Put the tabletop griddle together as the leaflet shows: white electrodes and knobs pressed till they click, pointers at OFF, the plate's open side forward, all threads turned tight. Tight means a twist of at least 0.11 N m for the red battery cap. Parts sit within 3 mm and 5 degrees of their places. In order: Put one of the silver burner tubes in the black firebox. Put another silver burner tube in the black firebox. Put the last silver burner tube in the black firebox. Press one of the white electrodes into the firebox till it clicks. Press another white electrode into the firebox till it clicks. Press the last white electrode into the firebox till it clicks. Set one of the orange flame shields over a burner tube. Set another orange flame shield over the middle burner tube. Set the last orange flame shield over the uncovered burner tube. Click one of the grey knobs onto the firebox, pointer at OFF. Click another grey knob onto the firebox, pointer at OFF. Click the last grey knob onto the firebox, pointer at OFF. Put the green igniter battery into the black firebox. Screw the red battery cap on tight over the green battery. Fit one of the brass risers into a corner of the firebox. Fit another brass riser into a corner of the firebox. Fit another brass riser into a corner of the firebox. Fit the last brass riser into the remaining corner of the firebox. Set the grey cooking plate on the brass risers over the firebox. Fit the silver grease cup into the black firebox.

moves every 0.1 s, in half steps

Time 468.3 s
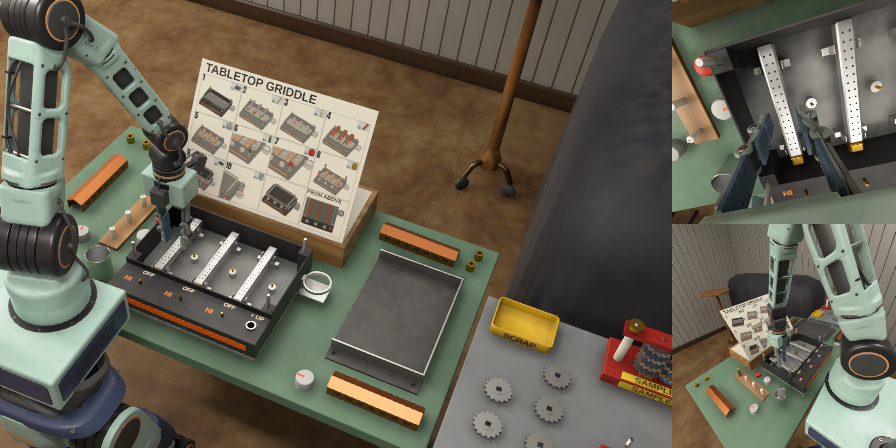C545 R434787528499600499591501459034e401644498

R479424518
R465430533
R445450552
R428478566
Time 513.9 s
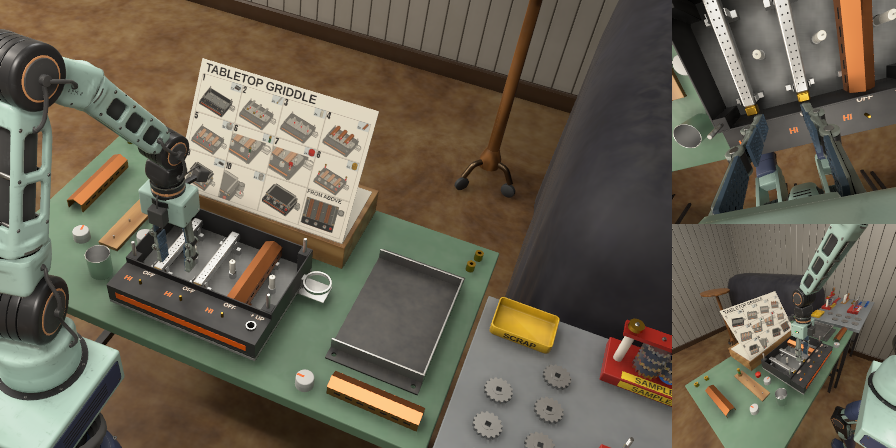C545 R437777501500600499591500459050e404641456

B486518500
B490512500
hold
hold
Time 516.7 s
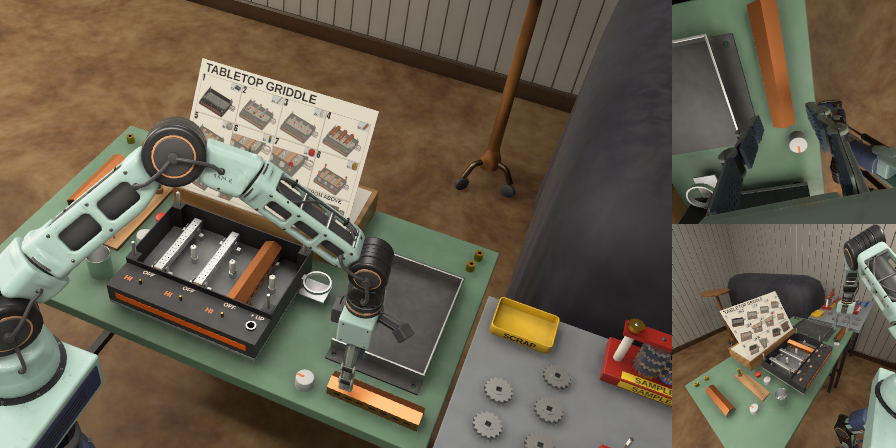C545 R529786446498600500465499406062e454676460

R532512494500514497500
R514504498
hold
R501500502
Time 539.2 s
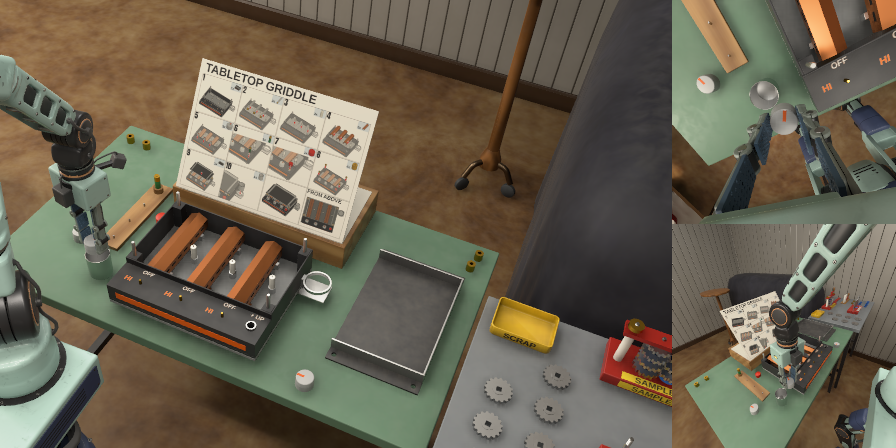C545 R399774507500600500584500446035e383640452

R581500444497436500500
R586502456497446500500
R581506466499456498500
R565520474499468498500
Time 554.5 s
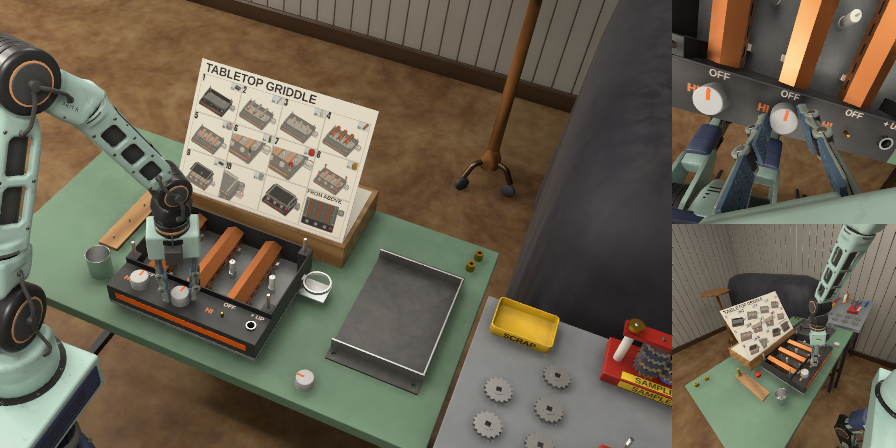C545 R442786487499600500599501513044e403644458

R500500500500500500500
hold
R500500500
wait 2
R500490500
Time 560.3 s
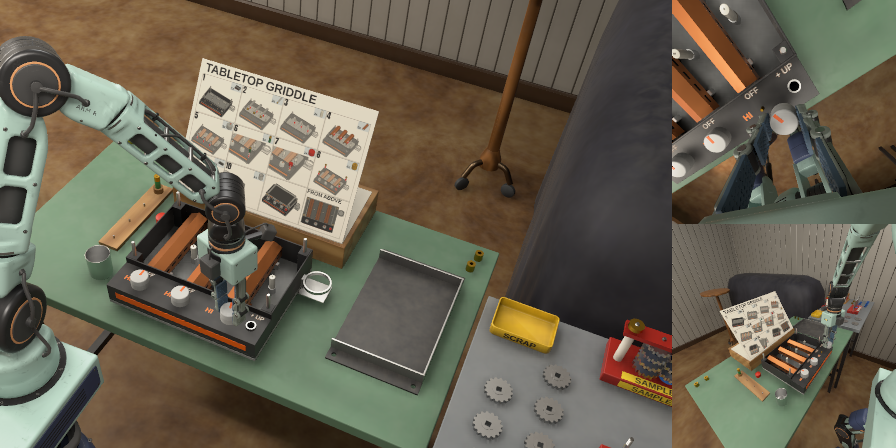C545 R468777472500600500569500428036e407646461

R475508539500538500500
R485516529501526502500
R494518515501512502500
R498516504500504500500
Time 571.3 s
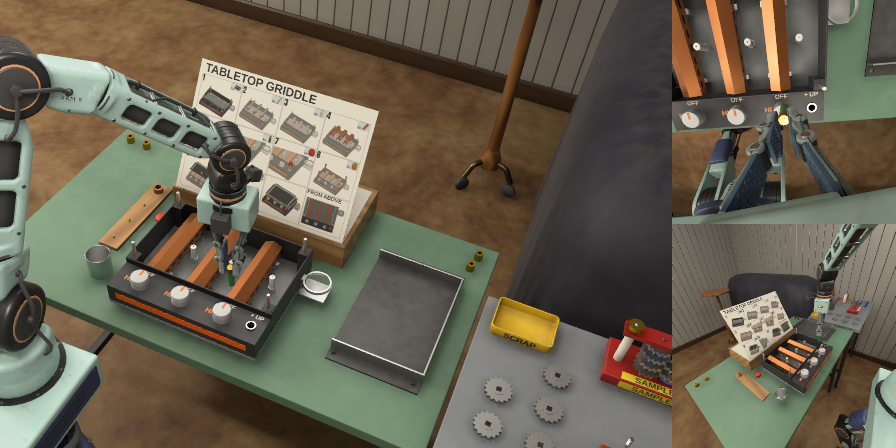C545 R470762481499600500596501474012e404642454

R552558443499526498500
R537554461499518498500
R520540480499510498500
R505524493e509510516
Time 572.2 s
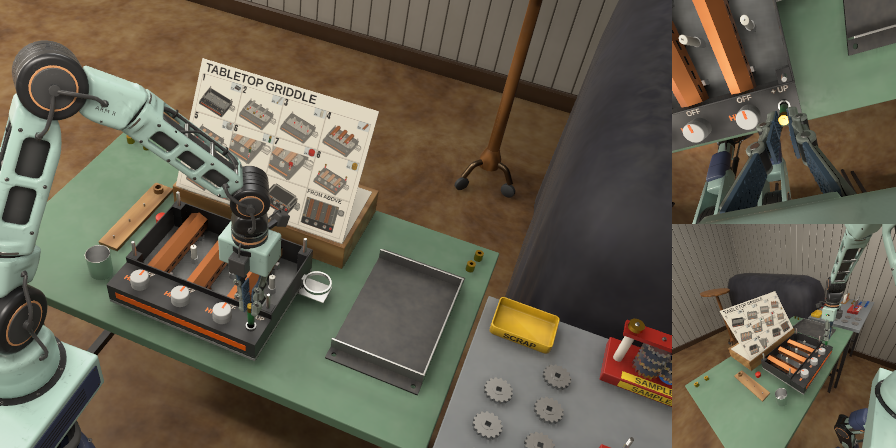C545 R478774472499600500591500459012e413648462

R500510500503500503500
R500512497
R499510498
R500510500
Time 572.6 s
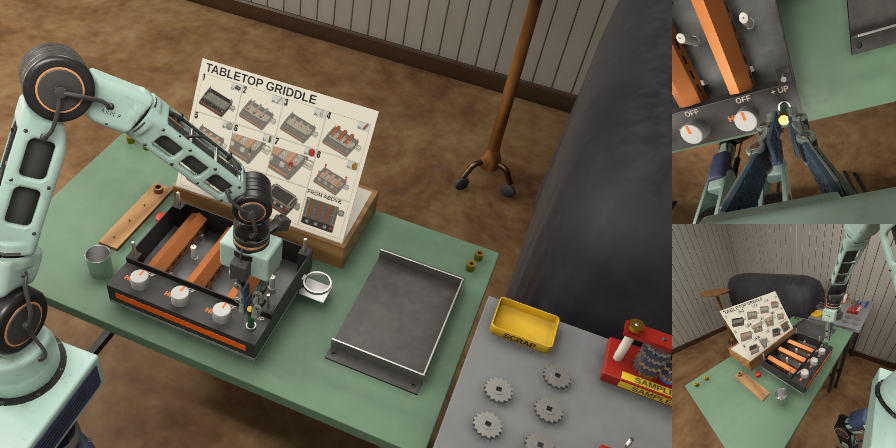C545 R478776472498600501591502459012e415649462

R500510500
R500510500
R500510500
R500512500
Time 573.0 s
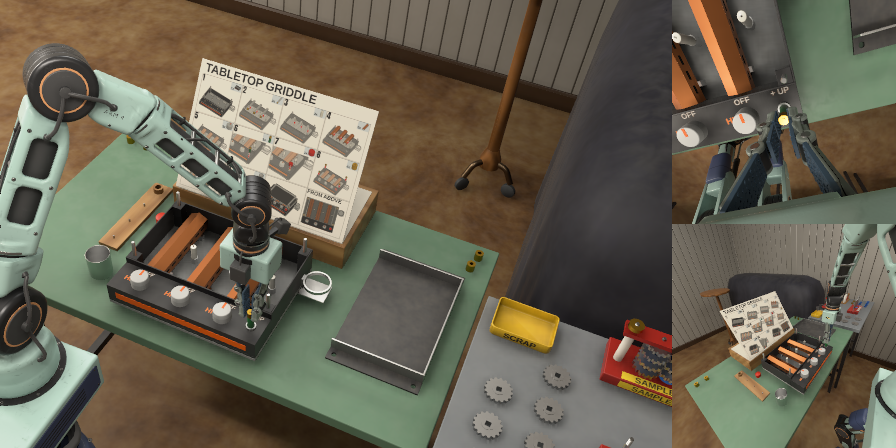C545 R478779472498600501591502459012e416649463

R500512500
R500512500
R500510500
R500510500
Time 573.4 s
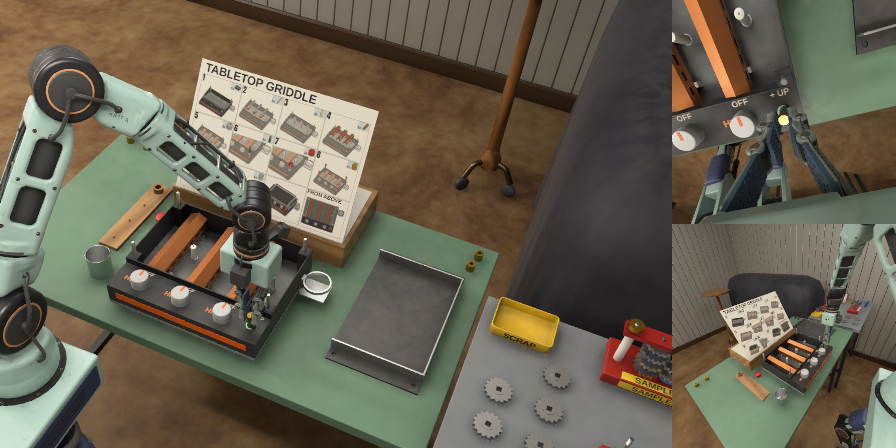C545 R478781472498600501591502459012e417651464

R500510500
R500512500
R500512500
R500510500
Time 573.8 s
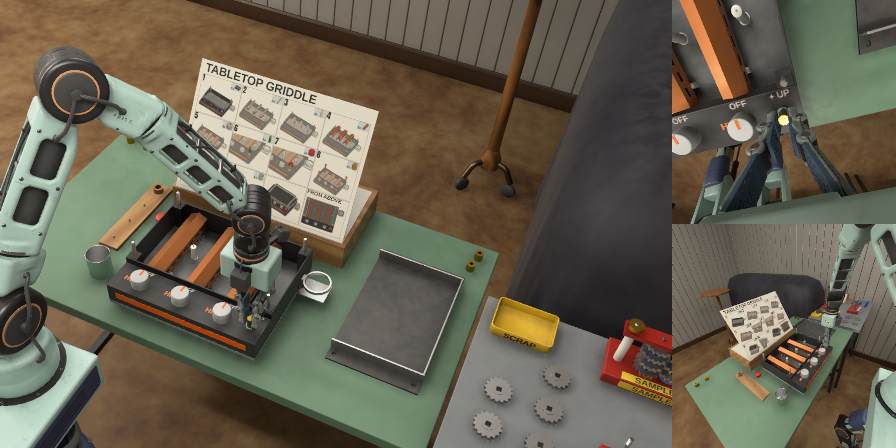C545 R478784472498600501591502459012e419652465

R500510500
R500510500
R500510500
R500506500
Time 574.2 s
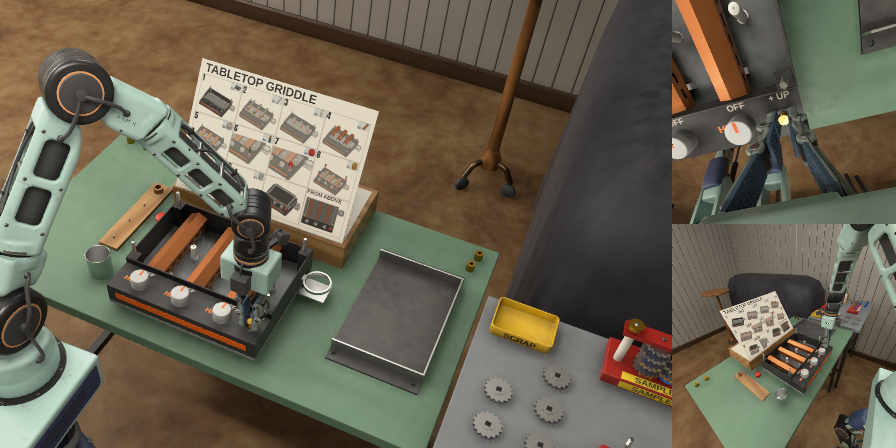C545 R478786472498600501591502459012e420652466

hold
hold
R500500500500500500510
R500500500500500500509
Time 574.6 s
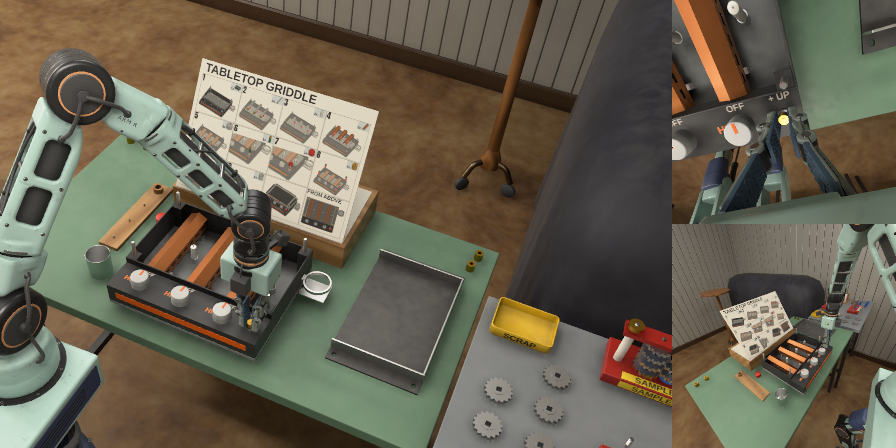C545 R478786472498600501591502459016e420653466

hold
hold
hold
hold
R500490500
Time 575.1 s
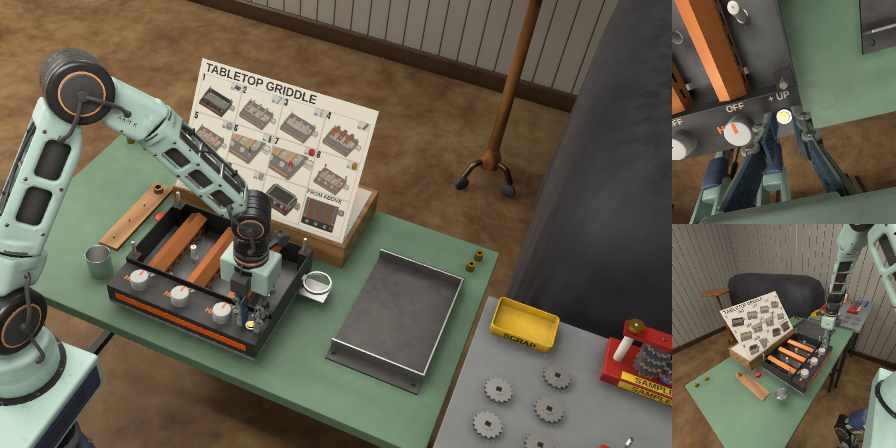C545 R478786472498600501591502459022e420653466

R498476501
R494454508500496500500
R488436520500490500500
R477426538500482500500
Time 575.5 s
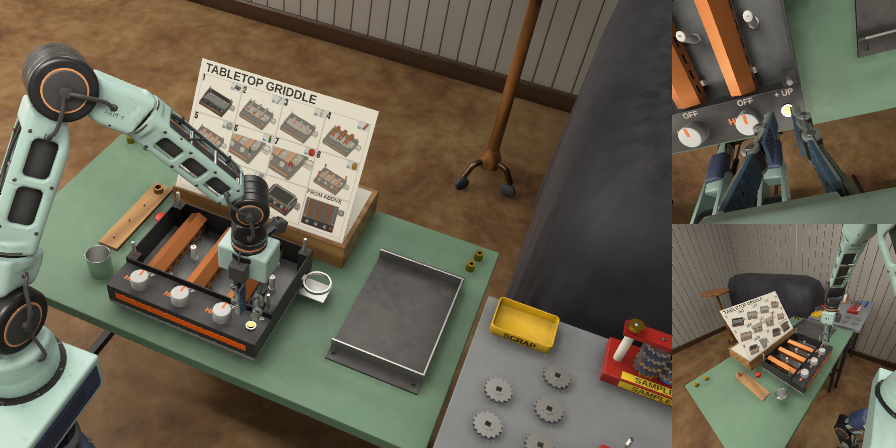C545 R477777474498600501593502463022e414648462

R463428555500472500517
R451442573498462501500
R442462586498456501500e461490497
R438482594500452500500e468498512
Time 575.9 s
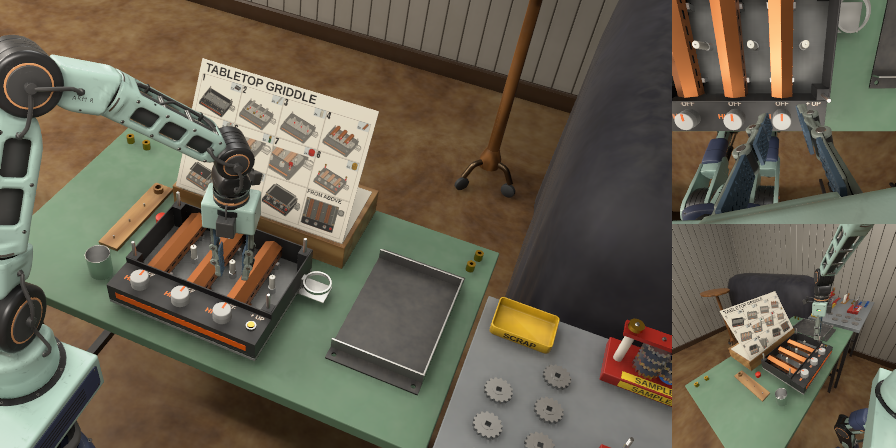C545 R467764488498600500599502488039e404644458

R436494598500450500500
R435500597500450500500
R435502597501450502500
R434502598501450502500
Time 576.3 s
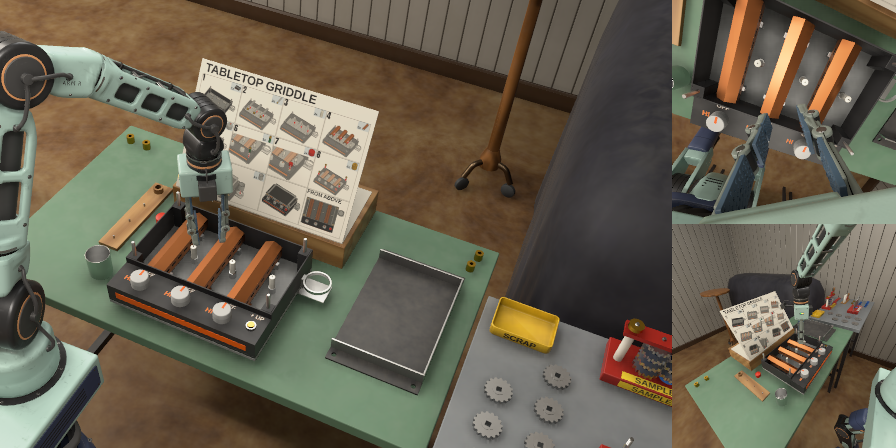C545 R454764509499600499597501526039e400645463

R435500600501450502500
R436500598500450500500
R436500598502450499500
R435504597503452500500
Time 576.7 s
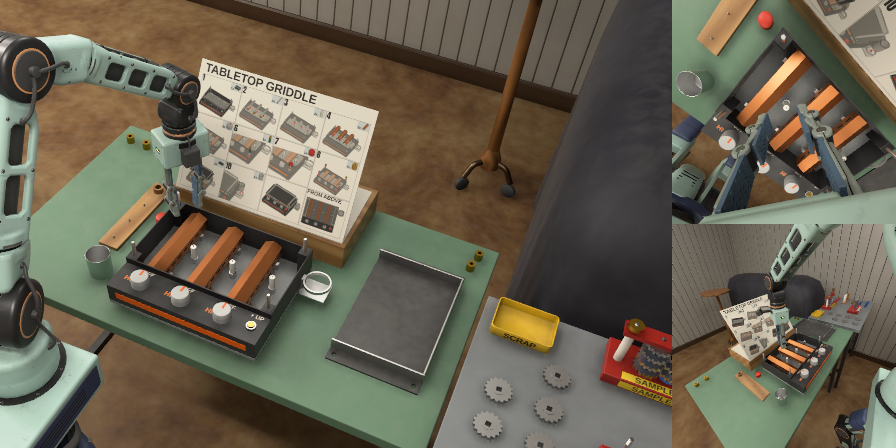C545 R440764531500600498580501560039e397649471

R437508595503452500500
R440520593501452502500e486536551
R443534588501456502500
R454550570503464500500
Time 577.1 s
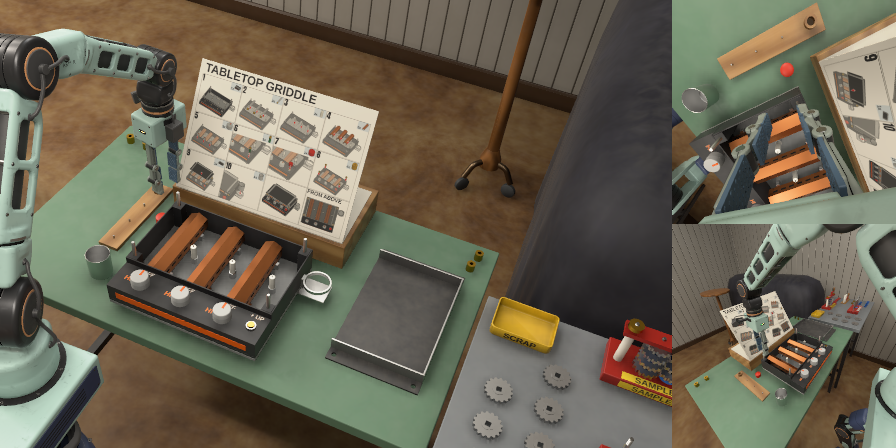C545 R427768551500600498554502584039e394657482

R464562554503472500500
R477572535503482500500
R490576519503492500500
R497566505
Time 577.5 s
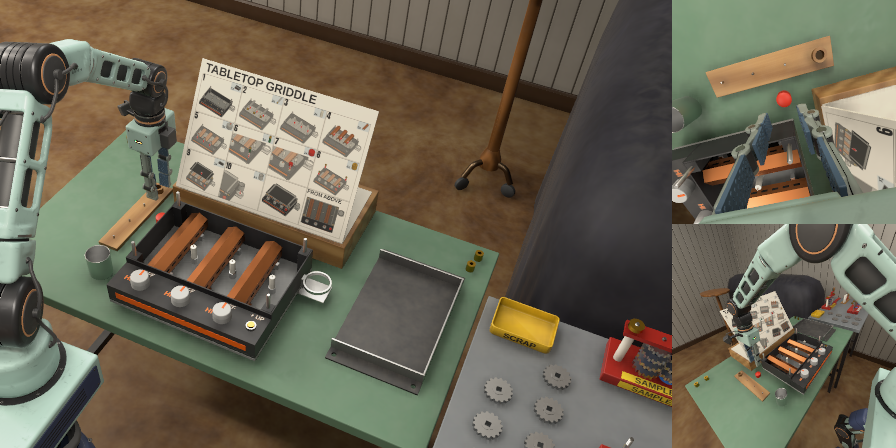C545 R421782559500600499541501591039e395666491

R500554500
R500536500500500500500
R502522499
hold
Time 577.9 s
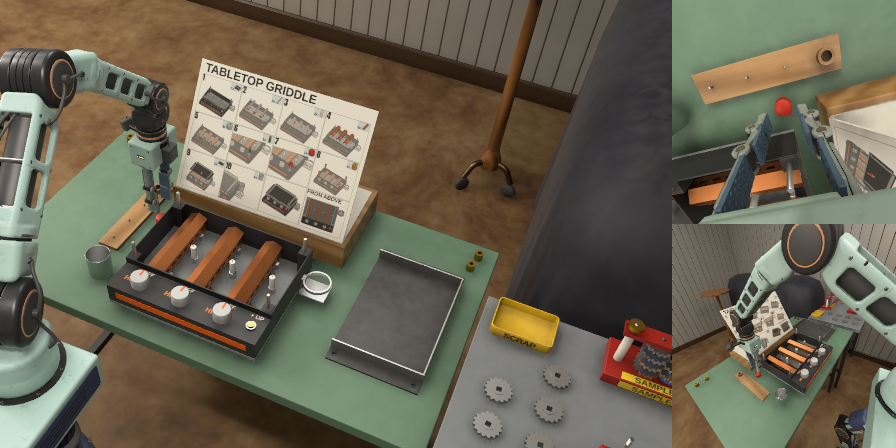C545 R421791560500600499541501591039e395670495

R502502499
hold
hold
R500500500500500500511
hold
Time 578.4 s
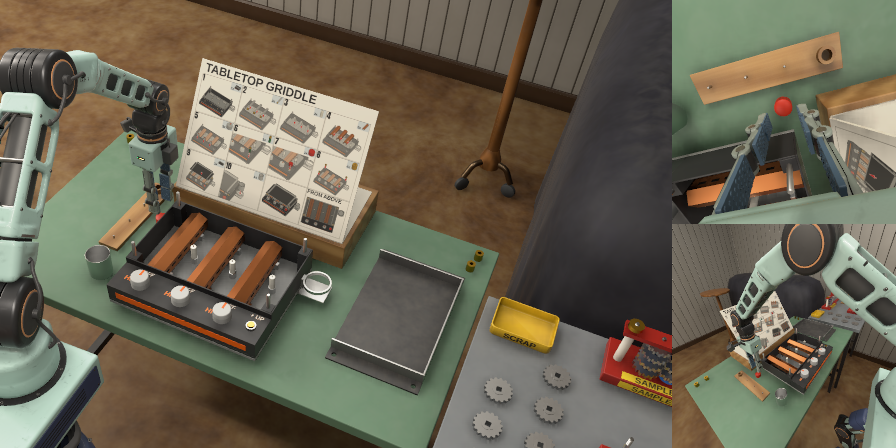C545 R421791559500600499541501591039e396670495

hold
hold
R500502500
R500504500
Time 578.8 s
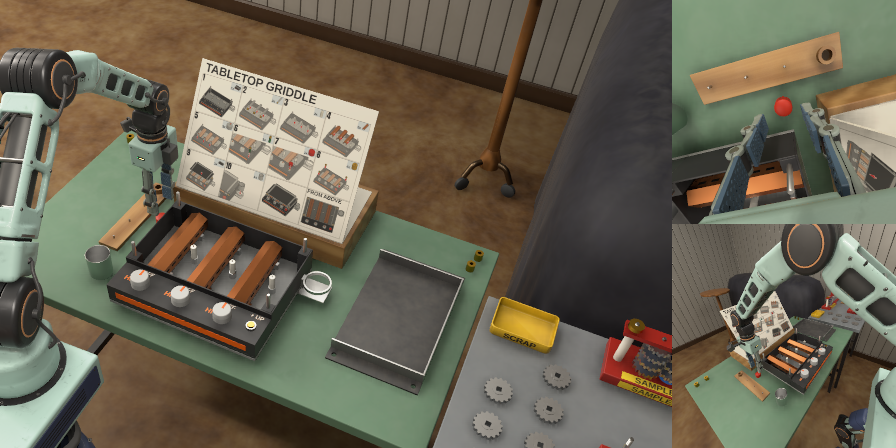C545 R421792559500600499541501591050e396670495

R500512500
R499520498
R499528498
R499536498
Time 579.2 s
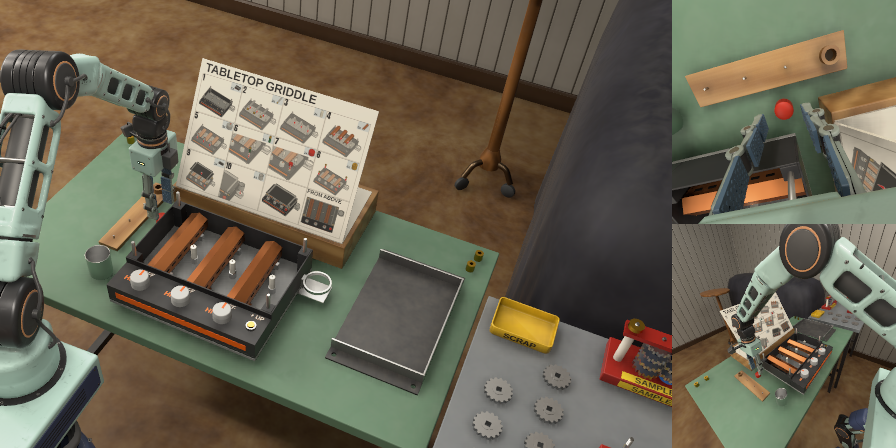C545 R421796559500600499541501591050e396672496

R500538500
R498534501
R498524501502500499475
R500516500
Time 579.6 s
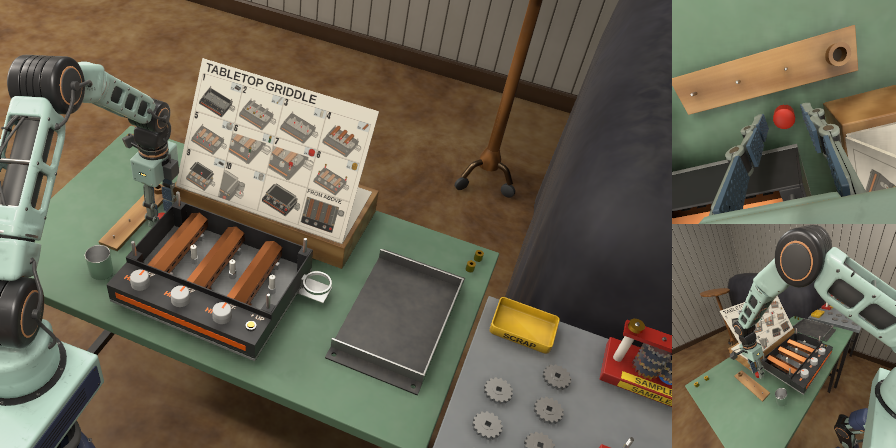C545 R421803559500600499541501591047e397675499

R500508500
hold
hold
hold
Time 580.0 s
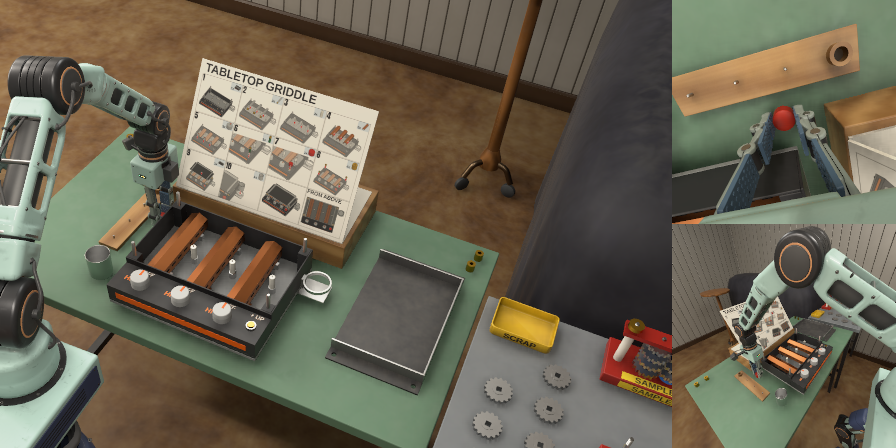C545 R421804559500600500541500591028e397676499

R500490500500500500495e493496498
R500476500e494488492
R500454500e494476484
R502434499e493466477
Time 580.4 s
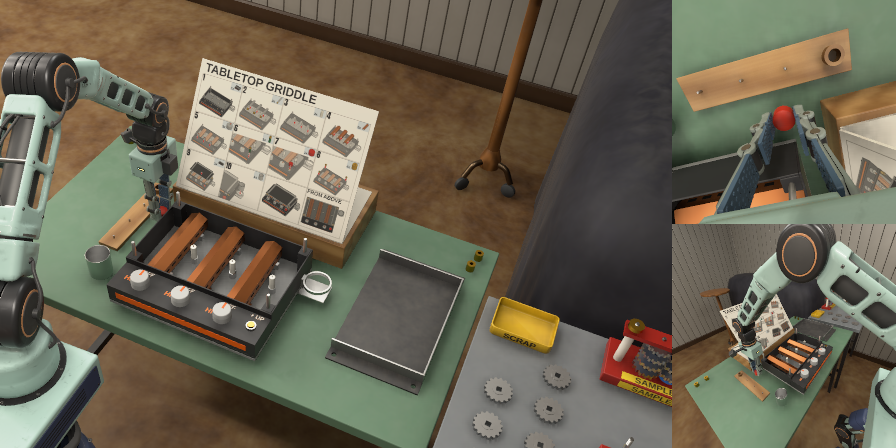C545 R421797559500600500541500591028e395673497

R502420499e493462470
R500414500e494462468
R500410500e494462468
R502414499e495466470
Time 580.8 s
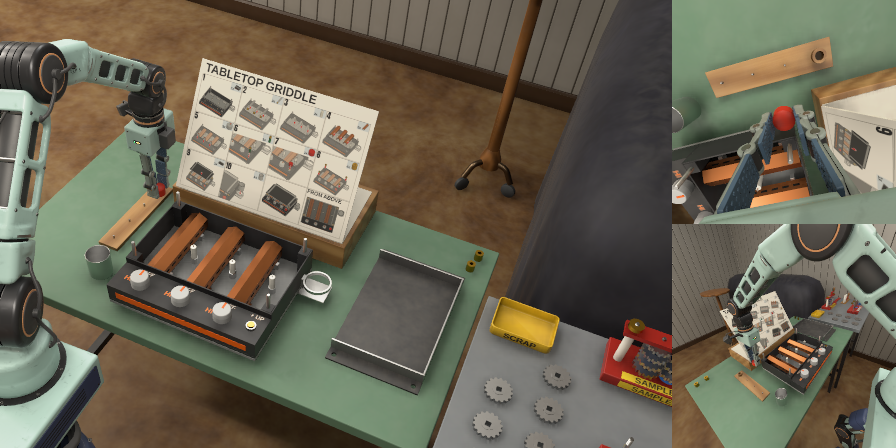C545 R421778559500600500541500591028e394664490

R510422487498498501500e500466466
R519436470498496501500e505466462
R532458452500494500500
R544478434500492500500
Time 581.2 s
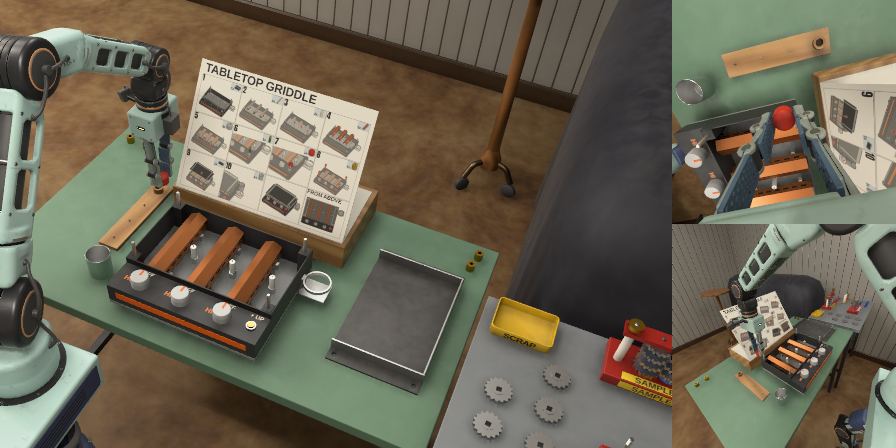C545 R426766551500600500538500593028e395656481

R555492417498490501500
R565496403498486501500
R570500397500486500500
R570500394499486498500
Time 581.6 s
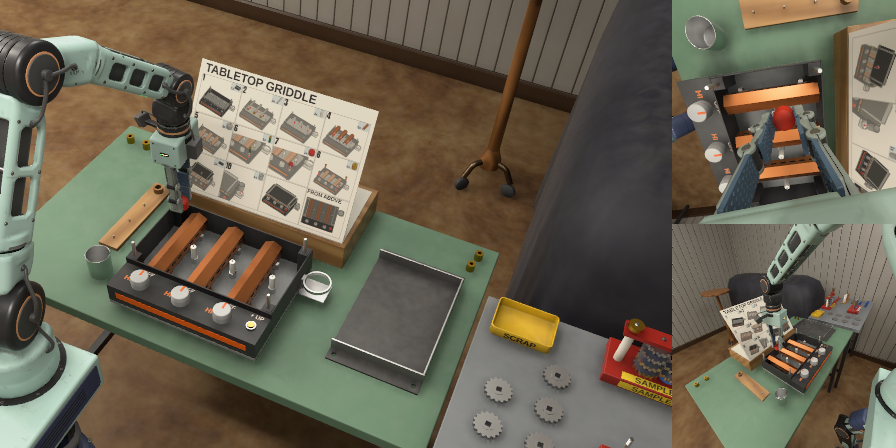C545 R440765530499600501529499596028e400649469

R568500398497488500500
R568500398497488500500
R570500397497486500500e515484459
R570500397500486500500e515486461
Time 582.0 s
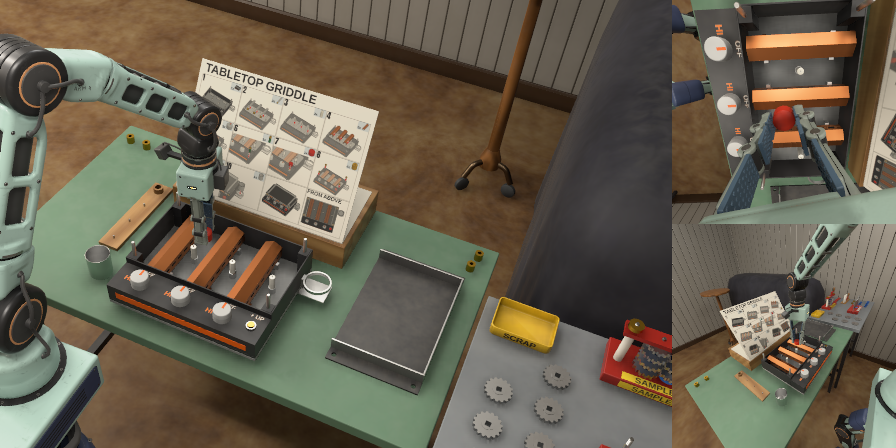C545 R454765508499600500519500598028e405644459

R568500395500486500500
R570502394499488498500
R568512401497488500500
R566524405497488500500
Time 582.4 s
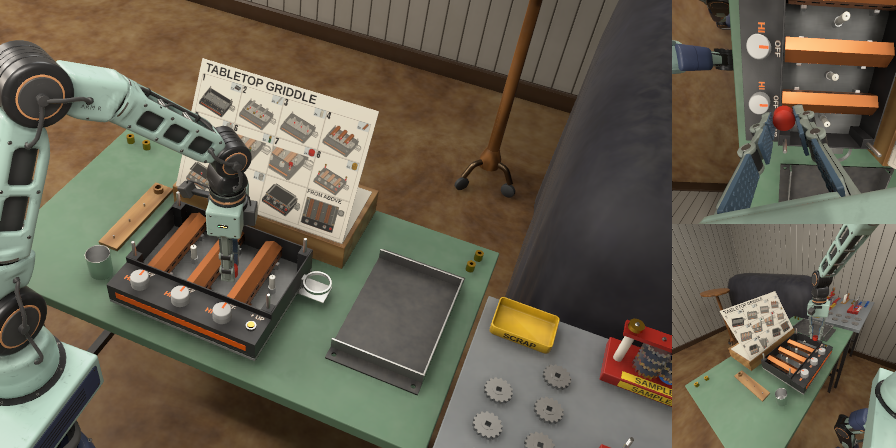C545 R469767486499600500509500600028e410643452

R555540417499488498500
R544552431499490498500
R529556454499494498500
R519552473
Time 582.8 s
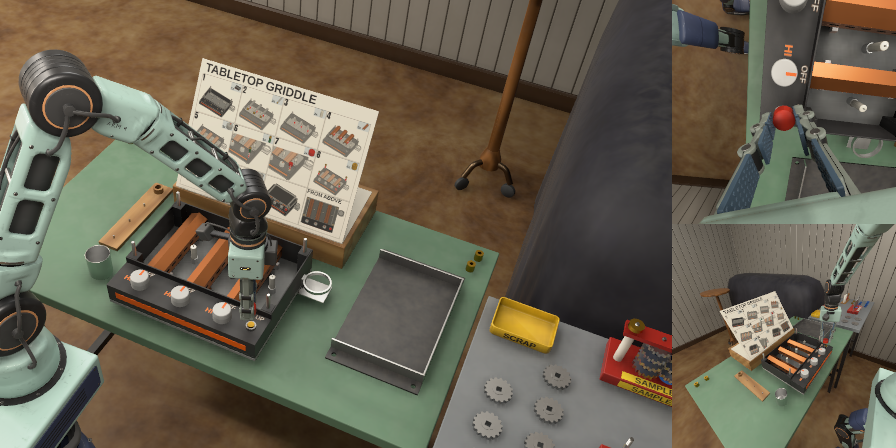C545 R478778473499600500504500600028e419646452

R510538487
R502522496
R500510500500498500500
hold
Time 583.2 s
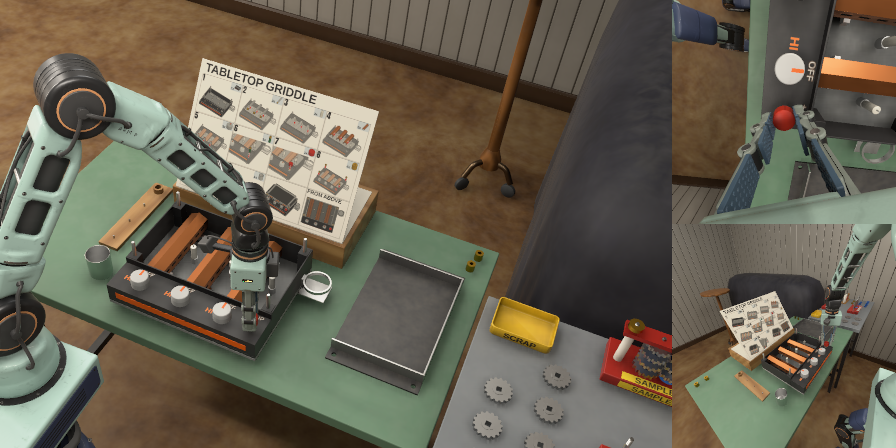C545 R478783471499600500502500600028e423648454

hold
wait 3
R500502500
R501504502
R501508502e509502492
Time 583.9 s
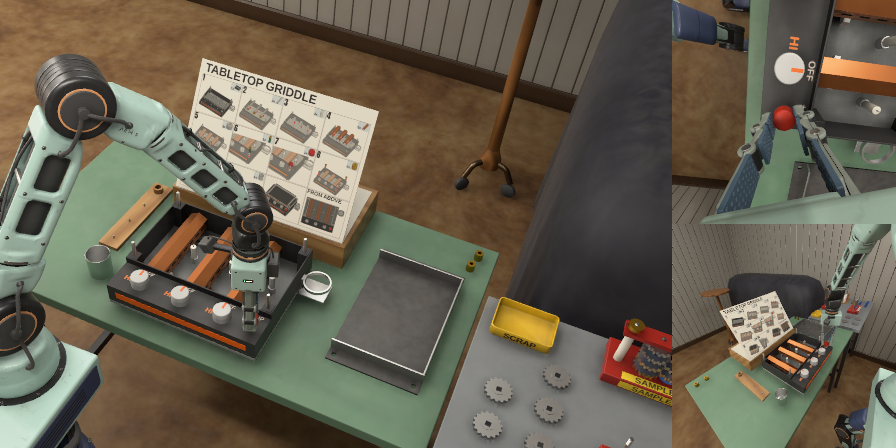C545 R479783472499600500503500600028e423648454

R501510502e512502490
R500510500
R500508500
R499506498
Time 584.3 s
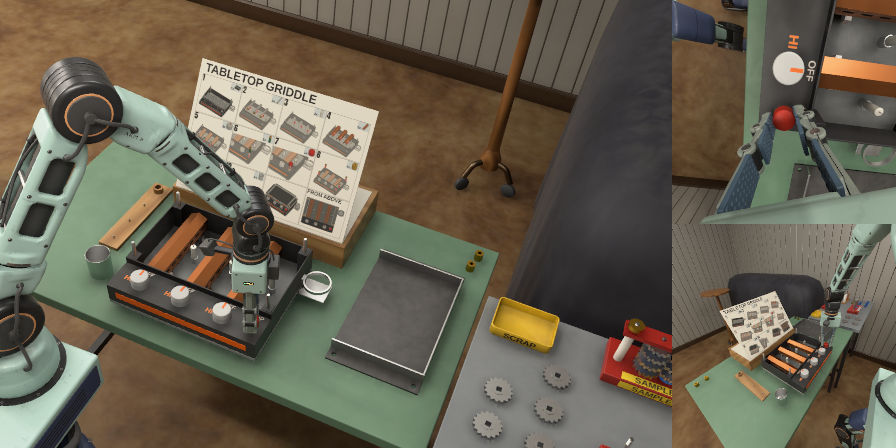C545 R479785472499600500503500600028e425649453

R500500500
hold
hold
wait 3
R500500500502518499500
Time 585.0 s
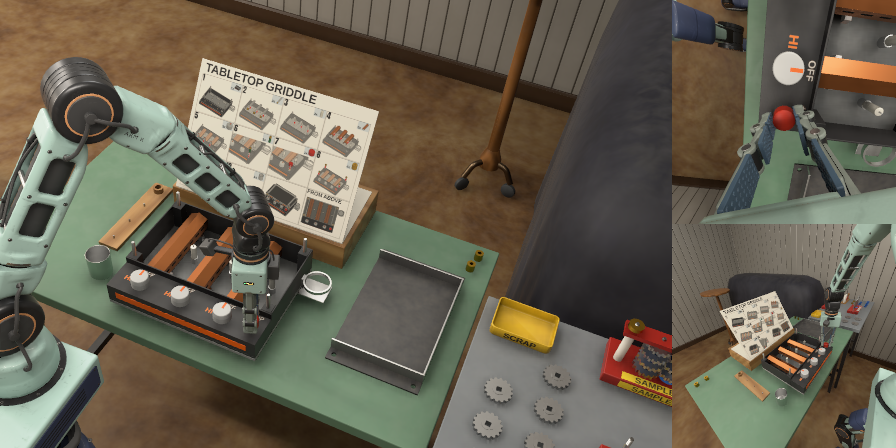C545 R479785472499600500504500600028e425649453

R499500498502540499500
R499500498500570500500
R500500500500594500500
R500500500500606500500
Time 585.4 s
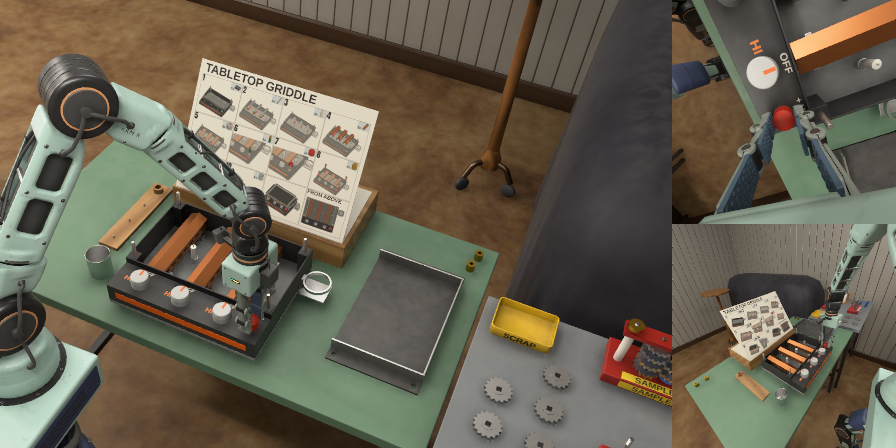C545 R479785472500600501558500582028e423649455

R499500498498608501500
R499500498498612501500e481508537
R500500500499612498500
R498502501499610498500
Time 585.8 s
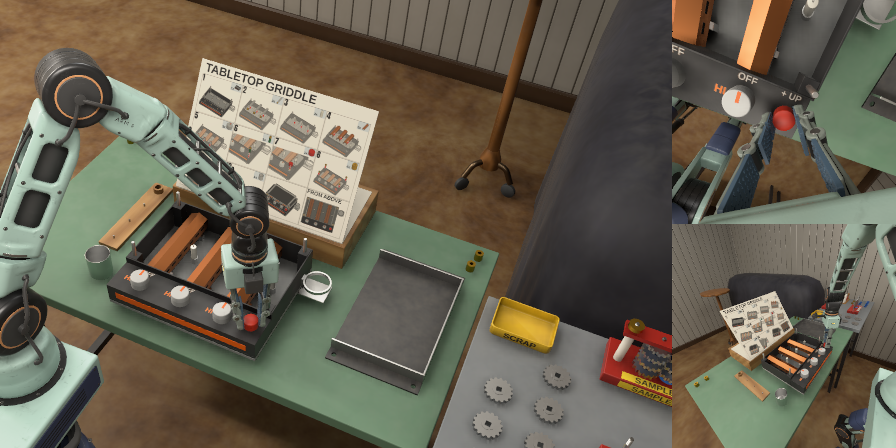C545 R478785472500600500599500513028e420651462

R498502501500612500500
R500500500500612500500
R498500501500610500500e481516540
R498500501500612500500
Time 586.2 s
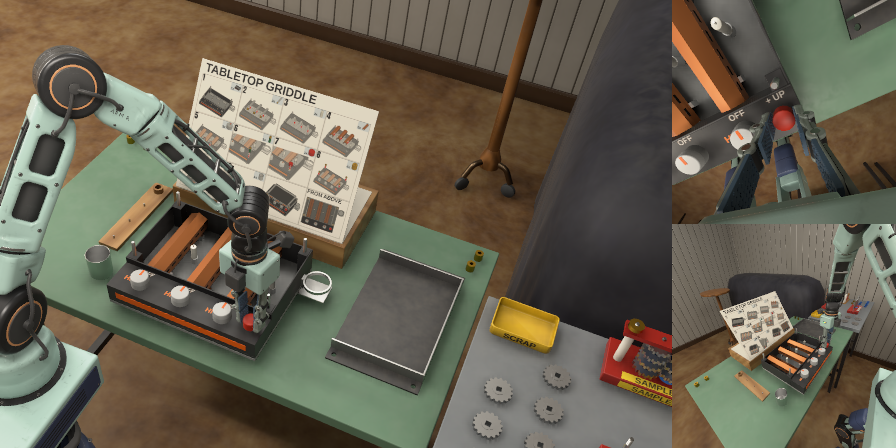C545 R478785472500600500575500434028e416653470

R498502501500610500500
R498500501500610500500
R498500501500612500500e481526542
R498500501500610500500
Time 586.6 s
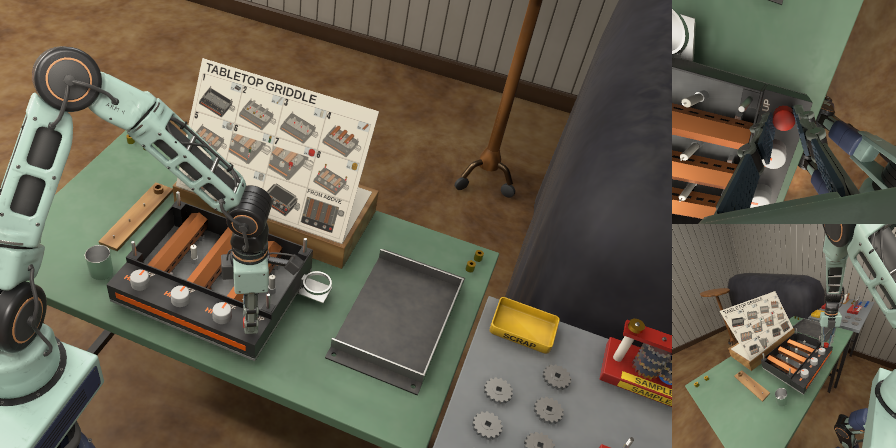C545 R478785472500600500502500400028e412658478

R498502501500606500500
R498502501500580500500
R500500503500552500500e492516522
R500500503500540500500
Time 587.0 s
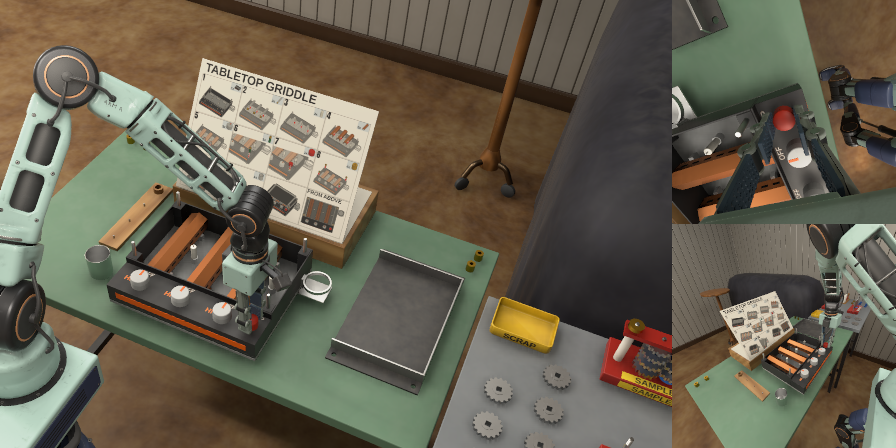C545 R478785472499600500450499414028e410663485

R498500501500538500500
R498500501500536500500
R498502501501540502500
R500502503503566500500e492524522
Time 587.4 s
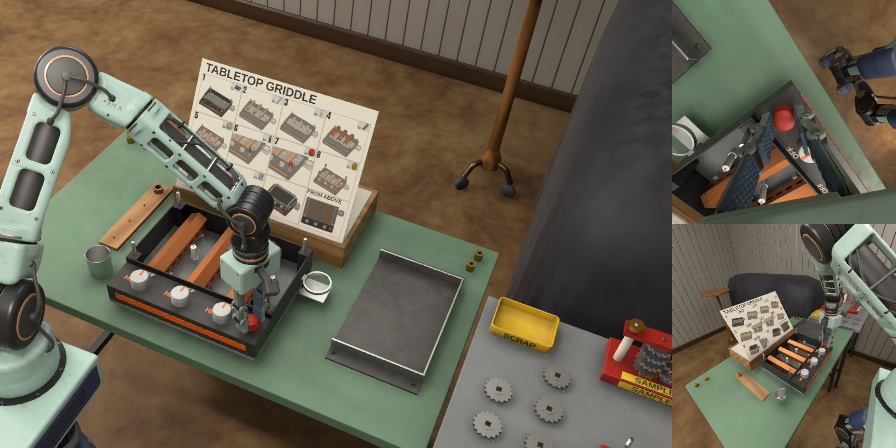C545 R479785472499600500425499434028e409665488

R500502503502594499500
R500500503500608500500
R500500503500612500500
R500502503500612500500e489540533
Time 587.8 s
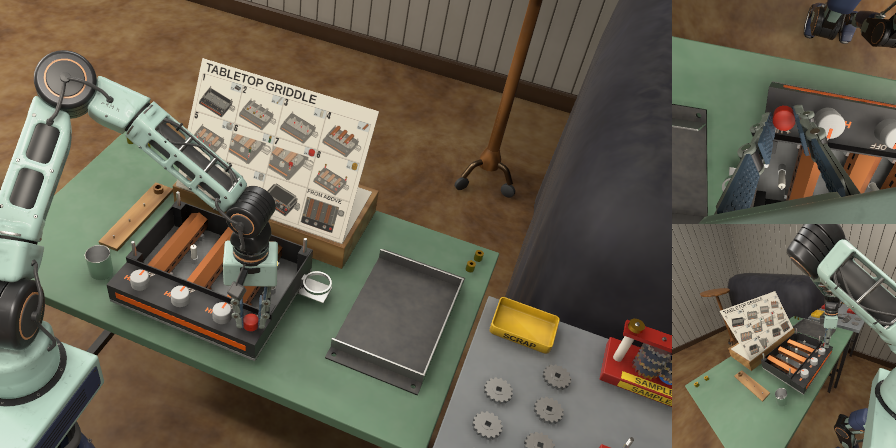C545 R479785472499600500400499508028e406672494

R500502503502612499500
R501502502502612499500
R501500502500612500500e492540528
R501500502500612500500
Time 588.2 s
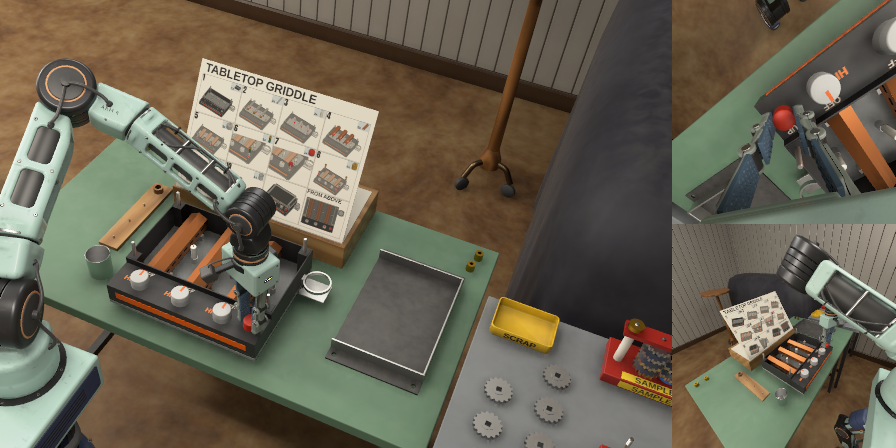C545 R479785472499600501439499579028e404681501

R501500502500612500500
R501500502500610500500e492538522
R501500502499604498500
R501500502499582498500
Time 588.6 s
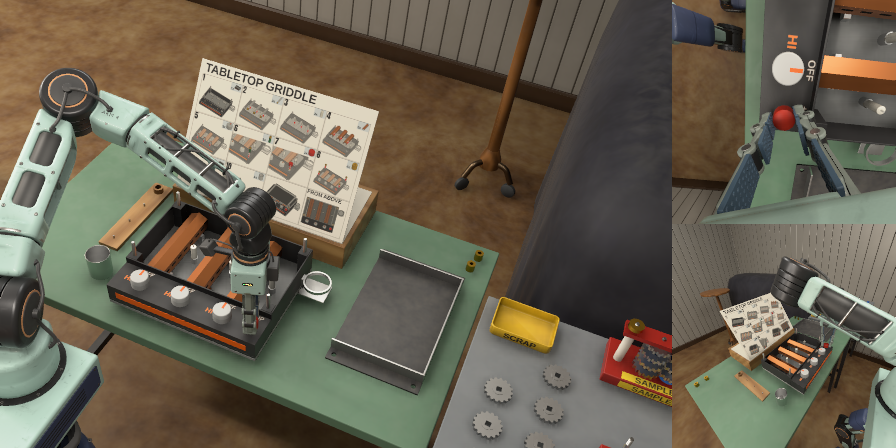C545 R479785472499600501513499599028e402689505

R501500502500554500500
R501500502500526500500
R501500502500508500500
hold
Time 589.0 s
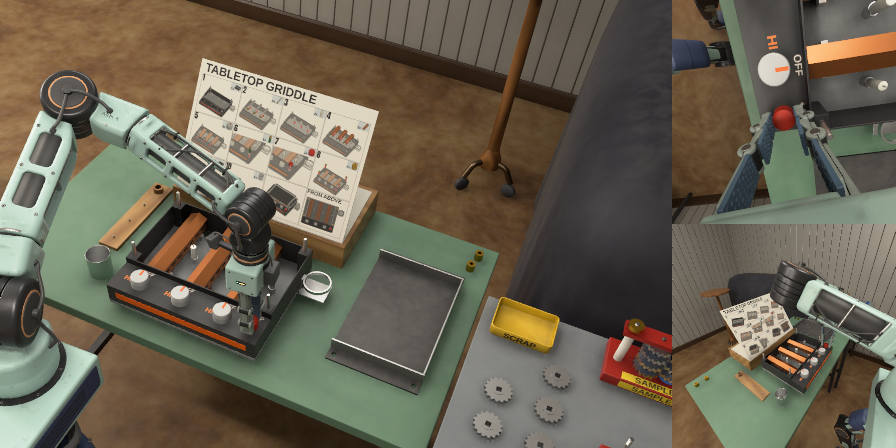C545 R479785472499600501530499595028e402690506

hold
R500500500
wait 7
R500500500500500500510
R500500500500500500507
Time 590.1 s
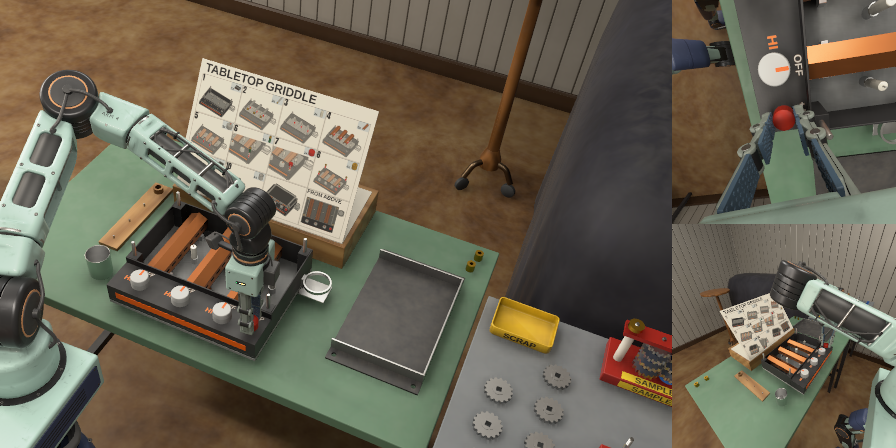C545 R479785472499600501530499595030e402690506

hold
hold
R500500500500496500500
R500500500500480500500
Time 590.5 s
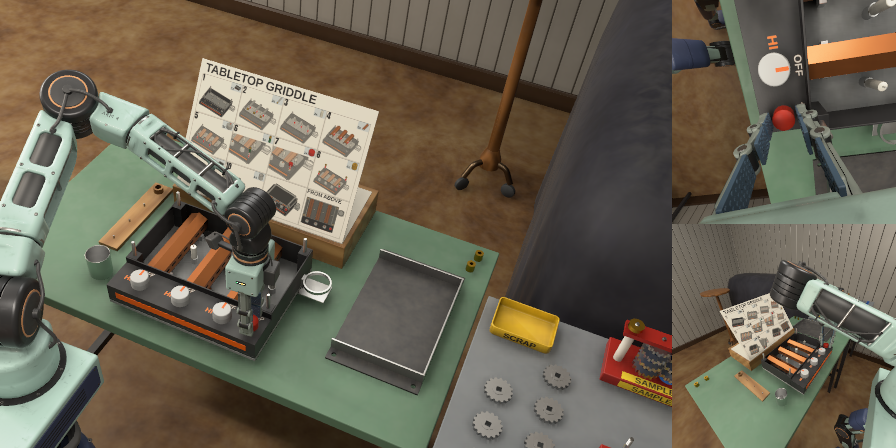C545 R479785472499600501529499596035e402690506

R500500500500458500500
R501500502500428500500e502478490
R501500502500402500500
R500500500500388500500e506468482
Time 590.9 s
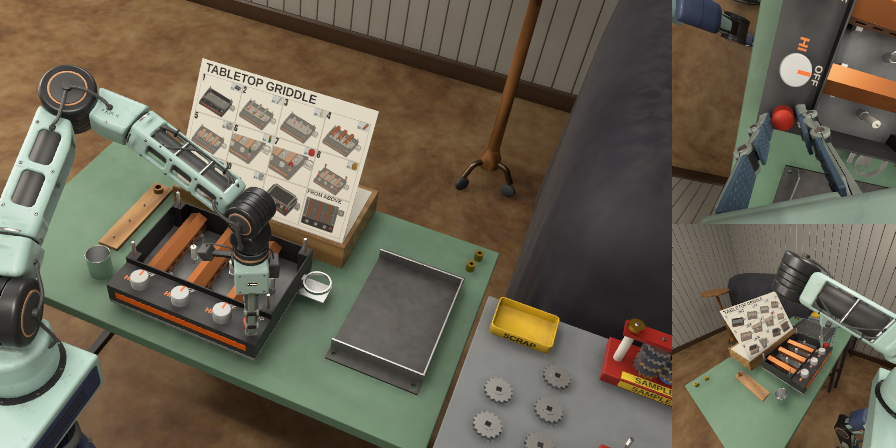C545 R479785473499600501479499598035e403685503

R500500500500386500500
R498500501500386500500
R498498501500386500500e508464475
R500498500500386500500
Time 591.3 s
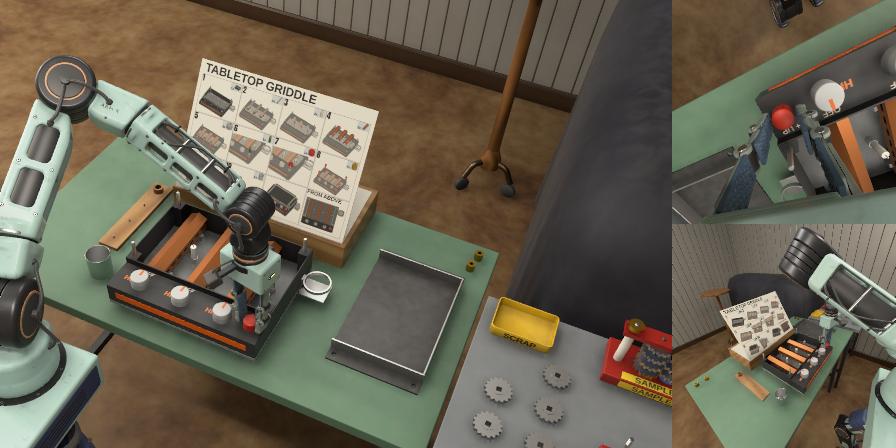C545 R479785473499600501412499548035e404677498

R500500500500386500500
R500500500500384500500e514464470
R499500498500384500500
R497500500498384501500
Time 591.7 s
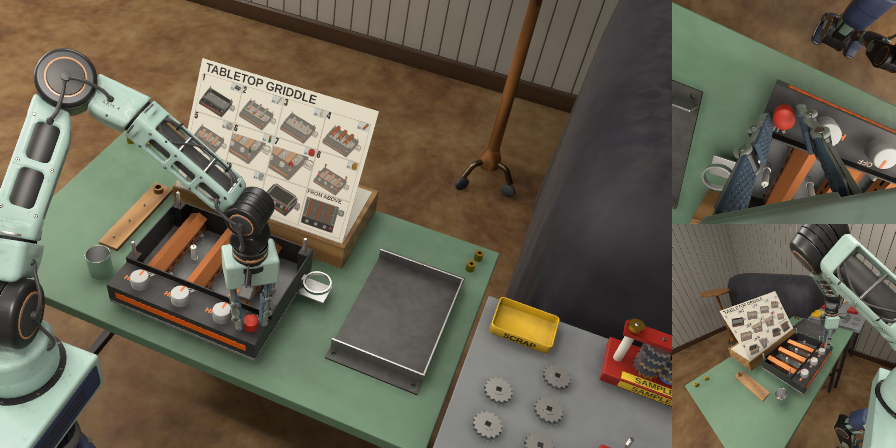C545 R478785473500600501406500465035e407669492

R500500500498386501500
R500500500500386500500e516468463
R500500500501386502500
R497500500500384500500
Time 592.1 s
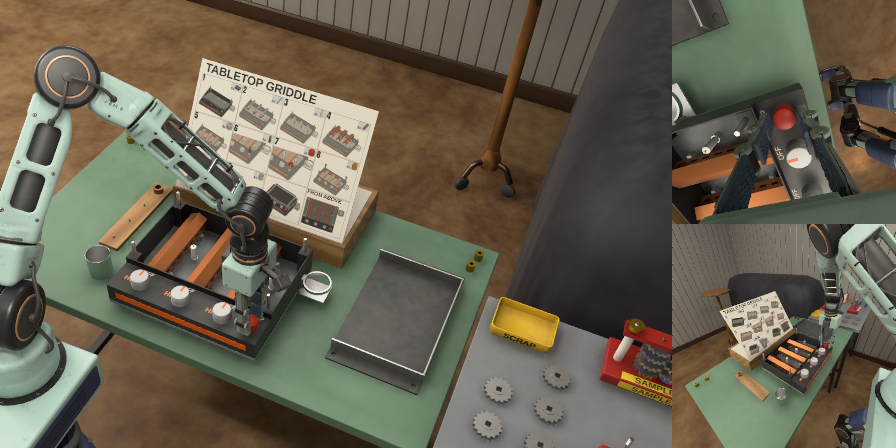C545 R478785472499600500465500406035e411662483

R500500500500386500500
R499500498498386501500e516478463
R500500497498386501500
R502500499500384500500
